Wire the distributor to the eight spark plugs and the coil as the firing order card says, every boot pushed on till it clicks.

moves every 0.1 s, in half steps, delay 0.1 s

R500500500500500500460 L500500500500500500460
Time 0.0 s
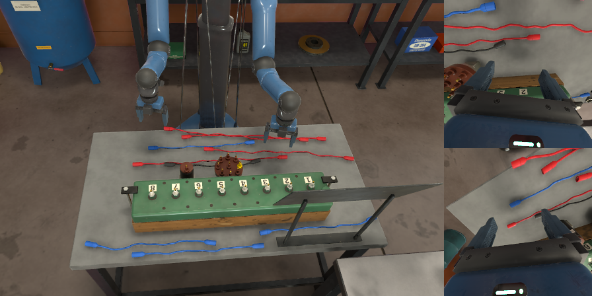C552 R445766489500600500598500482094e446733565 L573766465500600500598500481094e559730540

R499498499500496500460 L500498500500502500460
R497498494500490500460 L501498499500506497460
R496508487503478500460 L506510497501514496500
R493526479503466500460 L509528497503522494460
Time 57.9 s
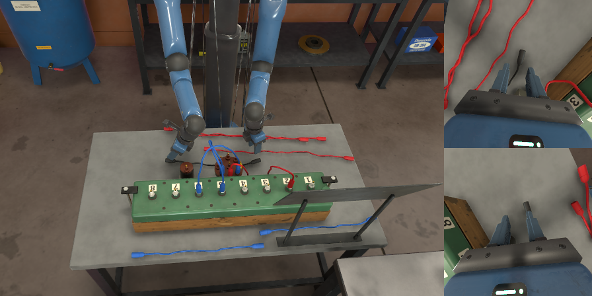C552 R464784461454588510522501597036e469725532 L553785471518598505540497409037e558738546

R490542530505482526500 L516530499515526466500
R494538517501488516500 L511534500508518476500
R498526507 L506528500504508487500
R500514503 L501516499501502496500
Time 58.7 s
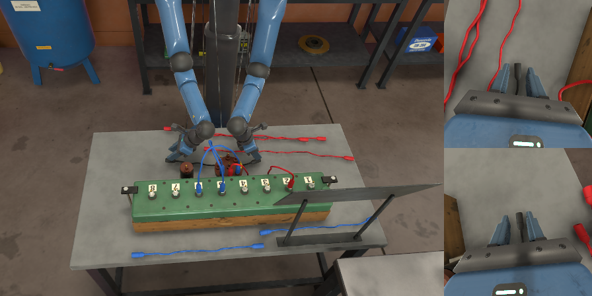C552 R462795468436577505507500600036e472727537 L556794471546588510521500402037e555737540

R500508500 L500508500
R499516501 L500518497
R497526500500502500500 L499530493499498501500
R497534500 L499538493
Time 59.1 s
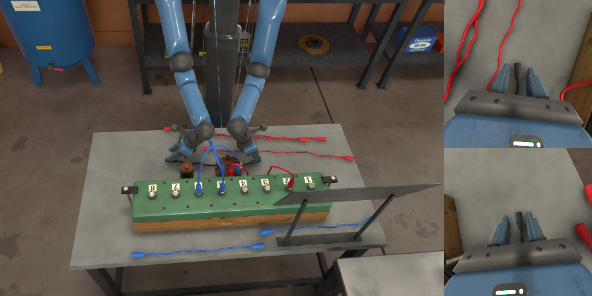C552 R462797468436577505507500600036e472727536 L556797470546588510521500402037e555737540

R499536499 L499542496499498501500
R500534500500502500464 L500538497499496501464
R500524500 L500526500
R500512500 L500514500
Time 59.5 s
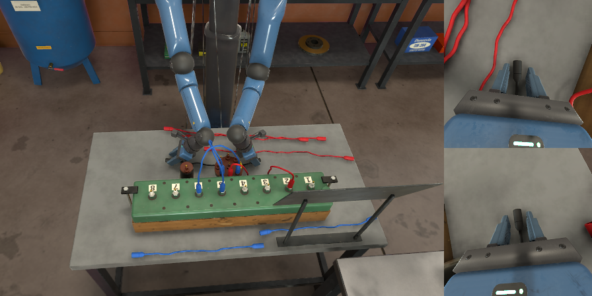C552 R461805468436577506509499600036e474723530 L556806469545589511524500403037e554736537

L499506501
hold
R500500500 L500500500
hold
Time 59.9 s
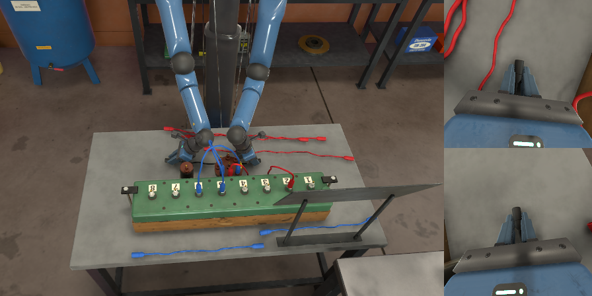C552 R461806468436577506509499600018e474722530 L556806469545589510523500403018e554736537

R501496499 L500496500
R500492500 L500492500
R500484500 L500484500
R499478501 L500478503
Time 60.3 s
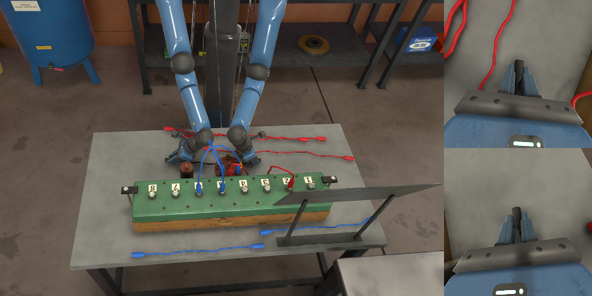C552 R461804468436577506508499600018e473723531 L556805469545589510523500403018e554736538

R500476503 L500476503
R500478503 L500478500
R500488500
R500496500 L500496500
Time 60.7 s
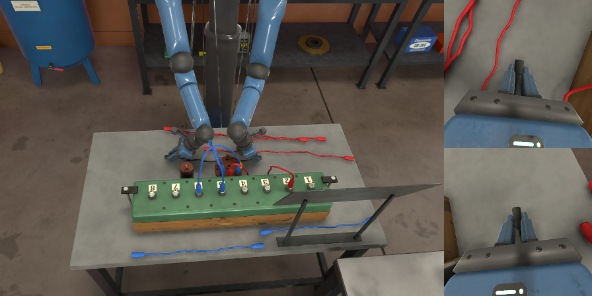C552 R461800468436577506508500600018e473725534 L556800469545589510523499403018e554736538

hold
hold
R500490500 L500488500
R500478500 L500472500
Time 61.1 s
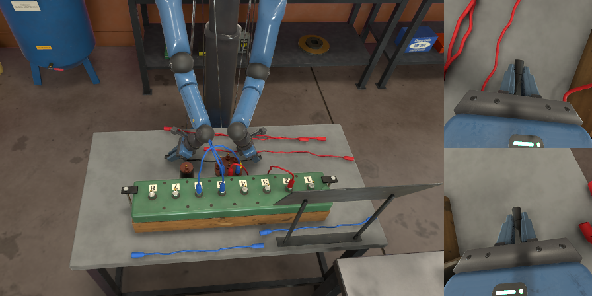C552 R461799468436577506508499600018e472725534 L556799469545589510523500403018e554736539

R500458500499500499500 L500450500499498501500
R500436500500502497500 L500432497496498504500
R503416497499504493500 L496420490487498515500
R507404490497506486500 L490426481477498528500
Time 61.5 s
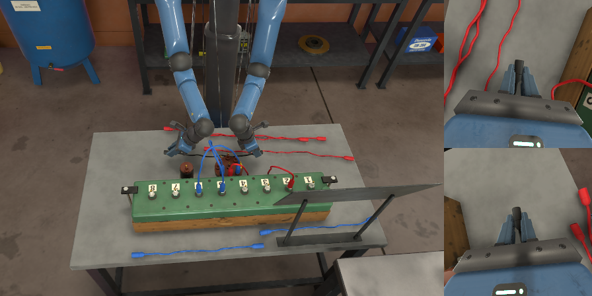C552 R462786467439579506510500600018e470728538 L555786468539592506525496403018e555737541

R514418483495512472500 L486466477471498539500
R523438472492518457500 L482504473467496549500
R526462464490520449500 L474510475469490555500
R528474462487522446500 L466492482476484556500
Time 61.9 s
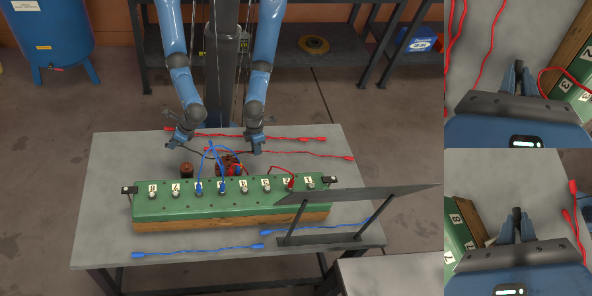C552 R465772463460591506519502598018e468727536 L552782464511599488531485406018e559738547

R528470462484522446500 L462468489482480556500
R526462464484520446500 L461450494483478558500
R526458464483518447500 L461450491479476556500
R526458464480520447500 L465456487476476553500
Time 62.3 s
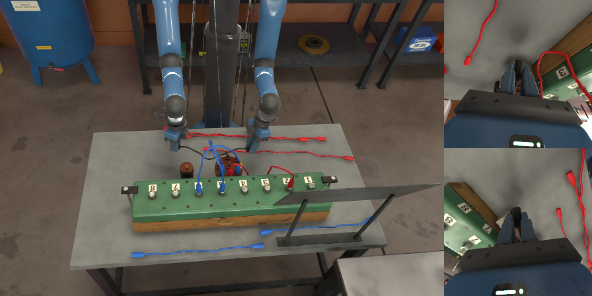C552 R472764453504600496537502593018e461726532 L543774461469590470553490416018e561739556

R528462462477520447500 L468464484472478552500
R526466461476520449500 L469470482468478550500
R525468459476520449500 L466472482464476549500
R525468459474520450500 L464474477465476545500
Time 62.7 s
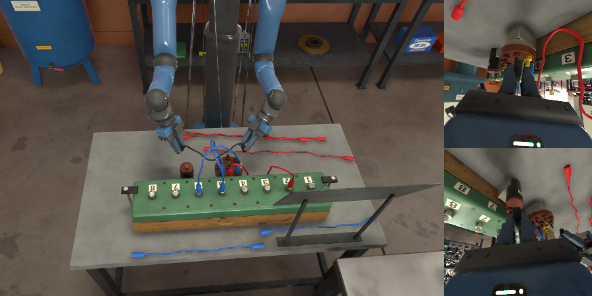C552 R477757446536591478551501586018e456727534 L537767457448567448568496427018e561739565

R522480462475522454500 L457486461475482529500
R519496465477520459500 L450498448486490517500
R512522475484514471500 L456502448
R506540486490508484500 L468506461
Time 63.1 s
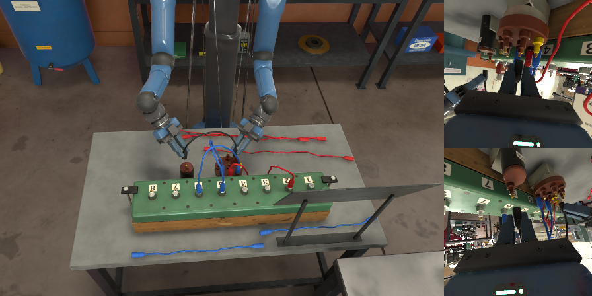C552 R481755437558568455563497577018e453731541 L526765447443546432577499436018e562739567

R503534494 L482504478
R500516500 L492500491
R500504503
hold
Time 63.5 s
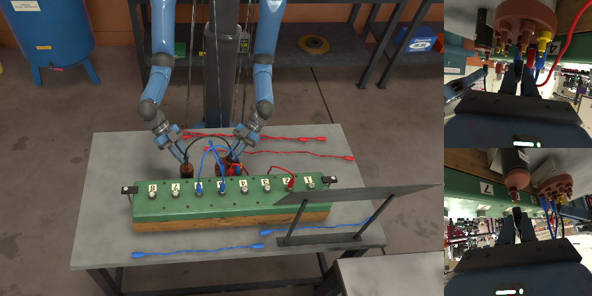C552 R481760436559566453564496577018e452731543 L524765444443547432576499435018e562739564

hold
hold
R500502500 L499502499
R500506500501500499500 L500506500499498499500
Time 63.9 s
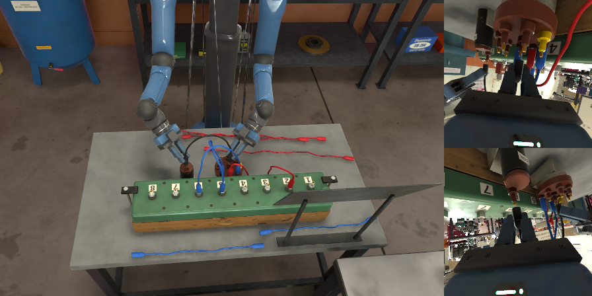C552 R481760436559566453564496577018e452731543 L524766444443547432576499435018e562739564

R499512499503502497500 L499510501497498497500
R499516499 L499518501
R499522501 L500522500
R500526503 L500526500
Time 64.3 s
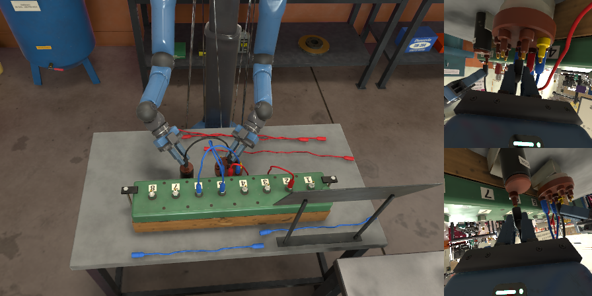C552 R481764436560566454565495576018e452731543 L523769444444547431577498436018e562739564

R501528501 L500528500
R499534504 L501530501
R499534504 L501532501
R497538503 L501536501
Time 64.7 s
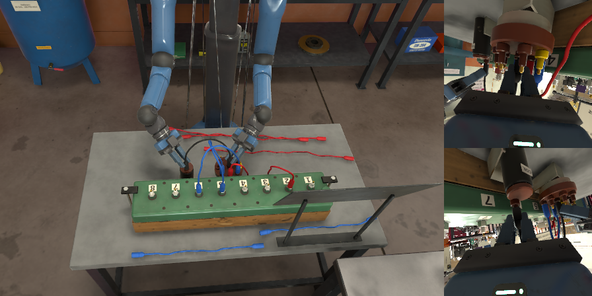C552 R481767436561563452565496576018e452731543 L523773444444544430577497436018e562739564

R497544503 L501544501
R496550501 L501548501
R494548500 L501550501
R494552500 L501554501
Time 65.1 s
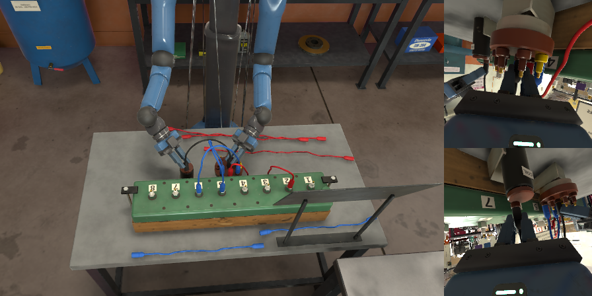C552 R481768436561562451565496576018e452731543 L523774444443542429577497436018e562739563

R494556500 L503556500
R493556498
R493554498 L503556503
R493554498514500509500
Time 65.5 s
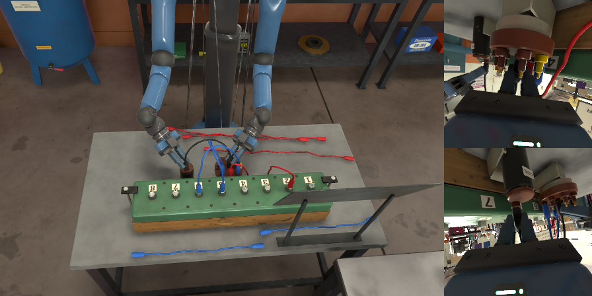C552 R481768436562561450564497576018e452731542 L523774444443540429577497436018e562739563

hold
hold
R497530500514500509511 L503526503513500490510
R500510500 L503502503513500490506
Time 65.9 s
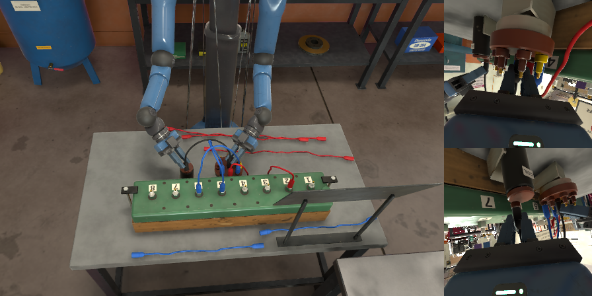C552 R481768436562562452564496577018e452731542 L523774444443542429577497436018e562739563

R500504503 L503496503
L504494504
R498490507 L508488511
R491484514500500503500 L512486519501500499512
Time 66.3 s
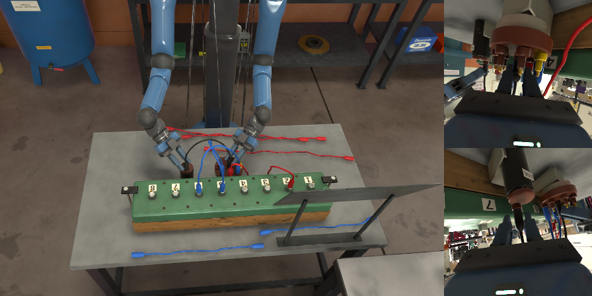C552 R481769436560566455564494576029e452732543 L524773445444546431577497436024e562739565

R484484524503498506500 L521480527
R482486534507494510507 L529472536
R496498540512486519500 L542464543503502497500
R512514547516482529500 L556462549504506493500
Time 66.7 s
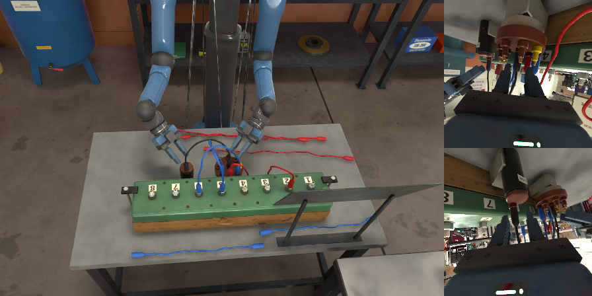C552 R478766442558571459562495578036e452732545 L529768451445547432577497436036e561739570

R525524546516480531500 L581488544515512480500
R527530543516480531500 L605520537526518467500
R528530540518480533500 L618536531532522458500
R526530539516480534500 L620540524533524454500
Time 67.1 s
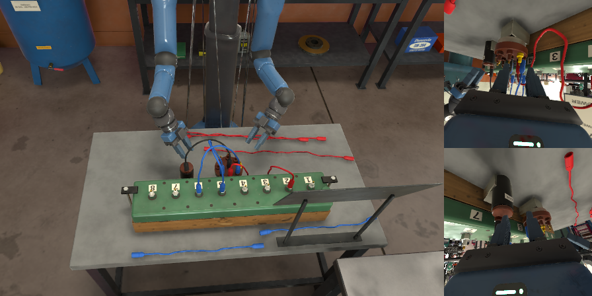C552 R483771452544587477550498586036e455732545 L549767461449565445569493428036e559739571

R526526539513480534500 L621540522533524451500
R523524541513480534500 L625538524531522451500
R522524543513480534500 L627536525529522450500
R522524543512480536500 L627534525529522450500
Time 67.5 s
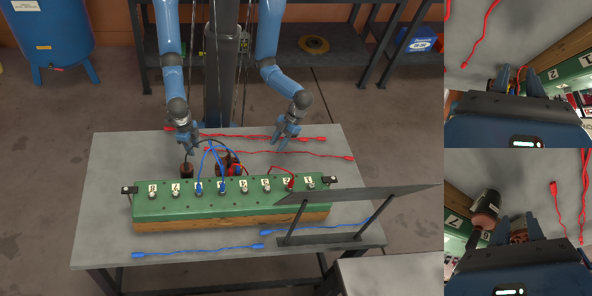C552 R489777462519598493535499594036e463731543 L579776466473592473550489414036e564739554

R522524540511480534500 L627534522526522450500
R523524539509482536500 L628532521524522447500
R522524537508482537500 L628528521522524445500
R522522537506482535500 L631524521521524444500
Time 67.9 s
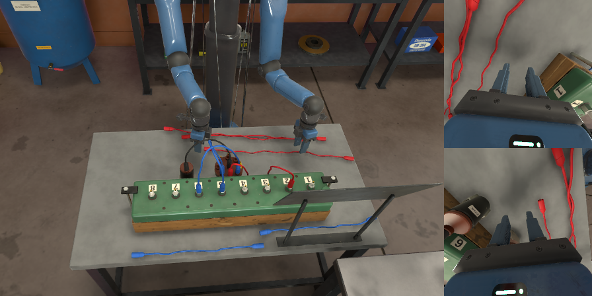C552 R494782469495600501523500597036e468731543 L603782470503599490533490406036e567738548

R522520537506482535500 L631520521518524444500
R523518536505480534500 L630514519517526445500
R523516536504480535500 L631510518514528442500
R522516534502482537500 L631508515511528442500
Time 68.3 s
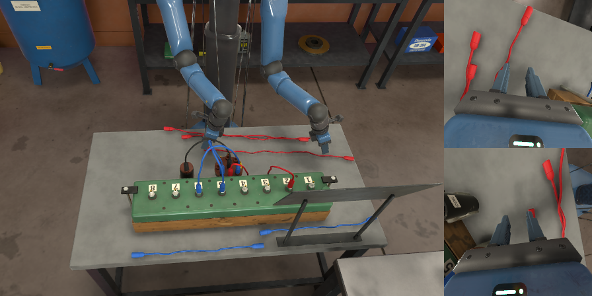C552 R499787478465594502507500600036e478729545 L635787475546589498508494401036e569738546

R519520531499482534500 L624508514508528445500
R516526529499484531500 L612510512505528451500
R514528520500488523500 L585518510504522460500
R508526511500492511500 L557526504502516473500
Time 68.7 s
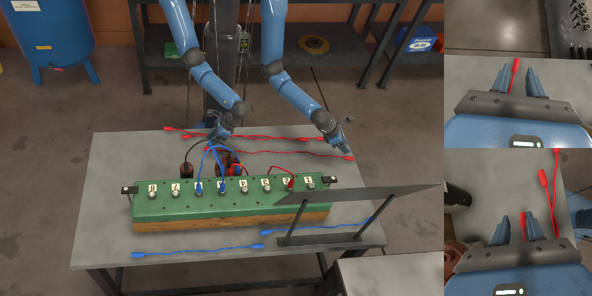C552 R503792484444583497495500600036e485727545 L659789478573568491489499401036e570738548

R503520506 L528522501500510486500
R500512500500500500500 L508514500500504494500
hold
hold
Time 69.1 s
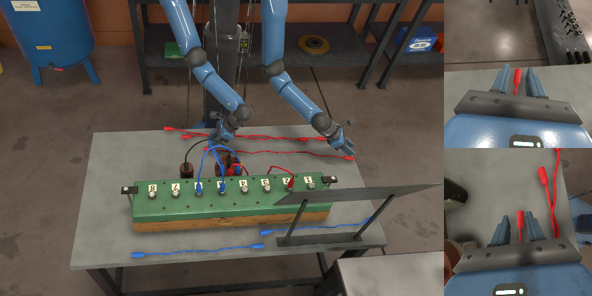C552 R504795485443582496493500600036e486727545 L663793478576563488484500401036e571738548

hold
hold
R500506500500502500500 L500508497
R499514501500506500500 L501518496
R497526500500510500500 L500528494
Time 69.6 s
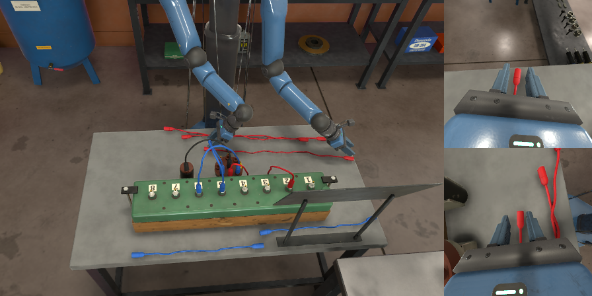C552 R504795485443582496494500600036e486726545 L663794478576563488484500401036e571738547

R499536499500512500500 L502538493
R500536500501514501500 L501542496
R499532501501514501464 L500538497501502501464
R499522501500510500500 L500526500
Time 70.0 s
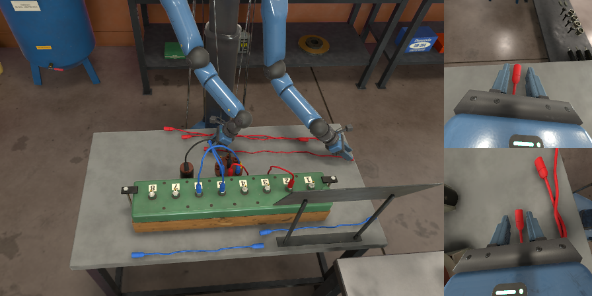C552 R503802485442581502503500600036e490722539 L663801477577563488484500401036e573737544

R500514503499506499500 L500514500
L499506501
R501502501500500500500
L499500501
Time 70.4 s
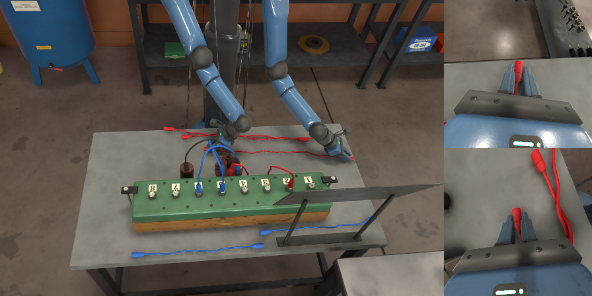C552 R503806485442581505508500600018e492719536 L663805476576564488484500401018e574737543

hold
R500498500 L500496500
R500494500 L500492500
R500484500 L500484500
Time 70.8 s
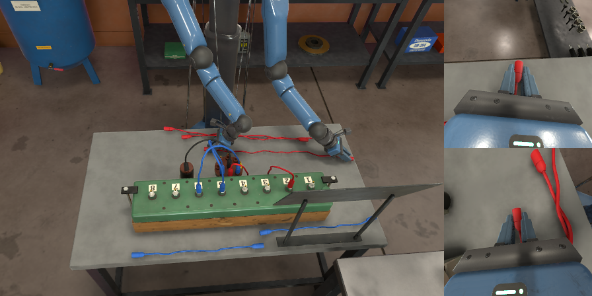C552 R503805485442581505508500600018e492719536 L663805477576564488484500401018e574737543

R500476500 L500476500
R499476501 L499476501
R499480501 L500478500
R499488501
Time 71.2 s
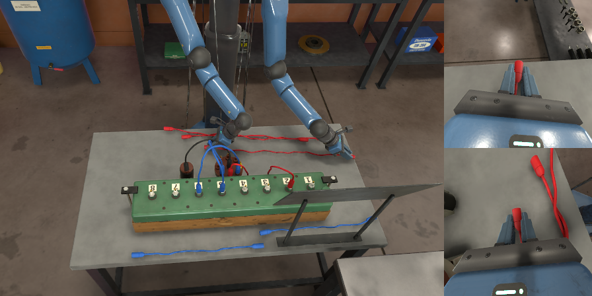C552 R503801485442581505508500600018e490721538 L663801477576564488484500401018e573737545

L500496500
hold
hold
R501488501 L500488500
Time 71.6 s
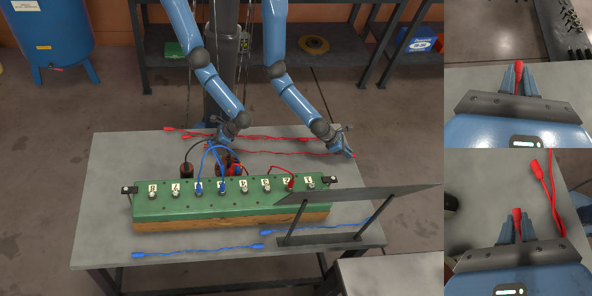C552 R503800485442581505508500600018e490722539 L663799477576564488484500401018e573737545

R503474500 L497472500
R504452499499500499500 L494450500499498501500
R509434497496502493500 L492430500
R514428489488502481500 L485410495500496506500
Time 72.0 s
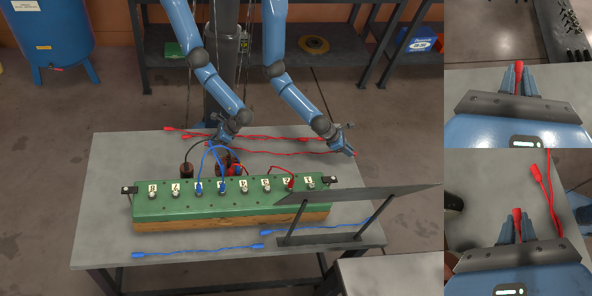C552 R504792485443582504508501600018e487725542 L662791476576564488484500401018e571738547

R517436478481504469500 L479396490500494508500
R516476471475506457500 L472394480498490516500
R516516468471510447500 L464400471497486523500
R519518476474516442500 L451412455494478534500
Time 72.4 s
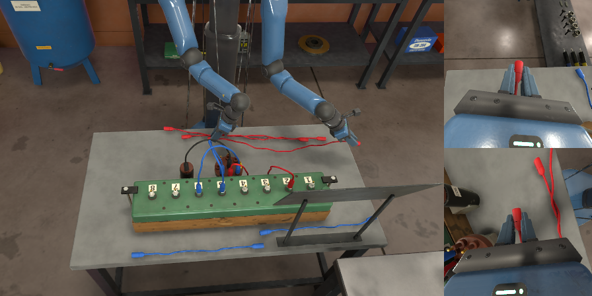C552 R508783480467594492514514598018e478731549 L657769473570571491490497401018e572737543

R522496485479524440500 L440424441489474544500
R523464495484532443500 L433434431482472551500
R524438499490536446500 L429442426476472553500
R527432493488536447500 L428450425476474553500
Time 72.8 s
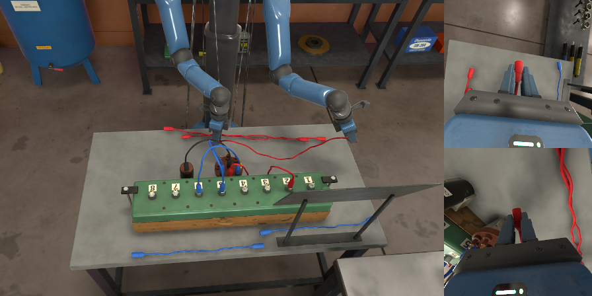C552 R512781477502598480537518591018e470735556 L645755462549587494508489401018e579732530

R529440484483536447500 L427458424475476555500
R527454474477536450500 L427468424475478555500
R528466465470536451500 L427476424476480556500
R526474464466534453500 L428482425478480558500
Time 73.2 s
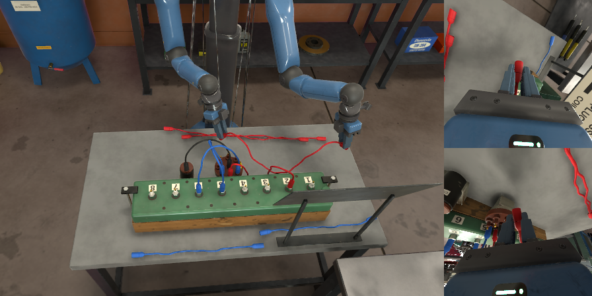C552 R519767472534585460568507573018e462738566 L627745444509598482535479409018e587723516

R525478462466534455500 L431486428479478559500
R534488448470530463500 L432492429480476558500
R544496430476524473500 L433500431483474558500
R545502423486514486500 L438518432485474553500
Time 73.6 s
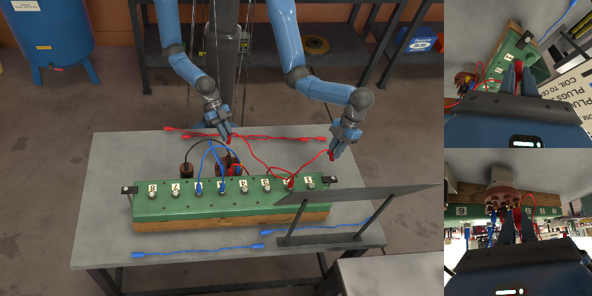C552 R525764462543560433585499553018e462738569 L612743429473590466557487419018e590720512

R541508430 L447538440488476548500
R532510444 L464550460492482532500
R525506459 L482550481497490517500
R513502476 L492534494498496507500
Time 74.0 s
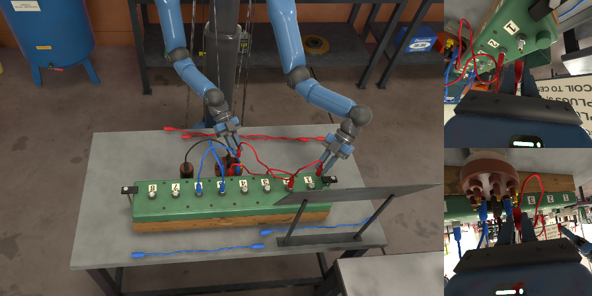C552 R533765448543556429587497550018e468736558 L602751418454577455570500428018e589721513

R506498492 L499518499
R501500499
hold
L500500500
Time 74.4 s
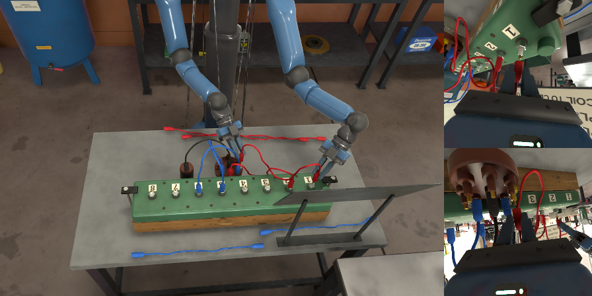C552 R535765446543556429587497550018e469735556 L601755418453576454571501429018e589721513

hold
hold
R500504500 L499504501
R499510499 L497512500
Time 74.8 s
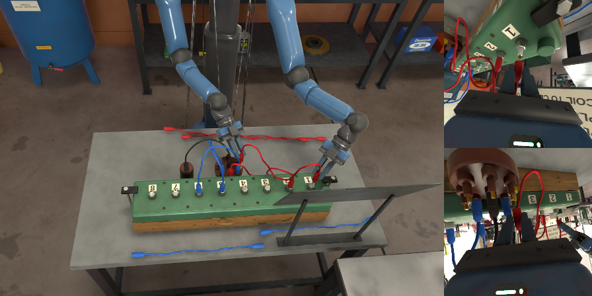C552 R535766445543556429587497550018e469735556 L601755418453576455571501429018e589721513

R499518499501502501500 L497518500
R500524500 L500522500
R500526500500500500500 L501526501
R500528500 L501528501
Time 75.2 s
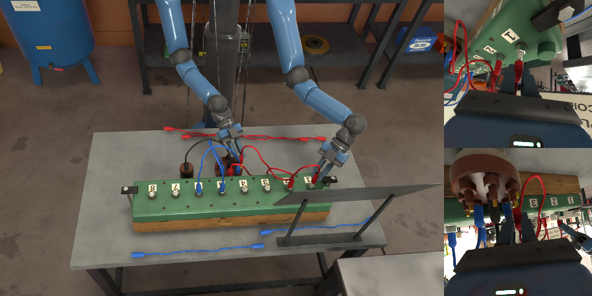C552 R535770445542557429587498549018e469735556 L601759418453576455571501429018e589721513

R500534500 L499530501
R500544500 L500536500
R500544497 L501542501
R500548497 L503542500
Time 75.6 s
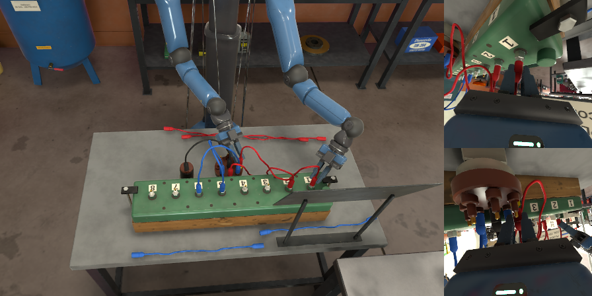C552 R534773446542555428587498549018e469735556 L601762418453574452571499429018e589721514

R497556497 L504550499508500500500
R497562497 L503554497
R496562499 L504554496
R496562499 L504554496
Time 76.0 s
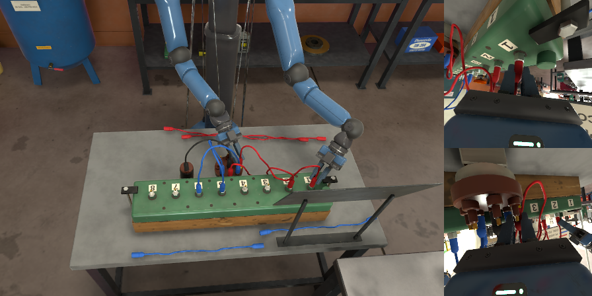C552 R534774446544551426587498550018e469735556 L601763418452573451571499429018e589721513

R494562500
R494564500 L506556494
hold
hold
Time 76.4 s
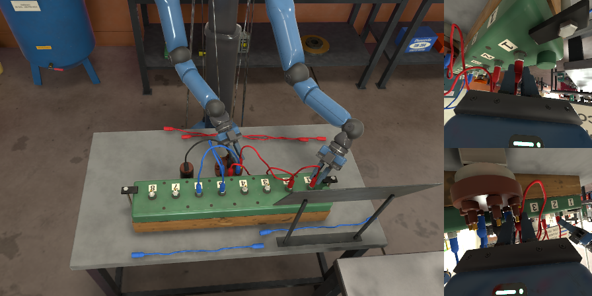C552 R534774446544550425587498550018e469735556 L601763418451572451570500429018e590720512

R497532500517500509510 L503534497511498495511
R500504500517500509506 L500514500
R500496500 L499510501
L499506501
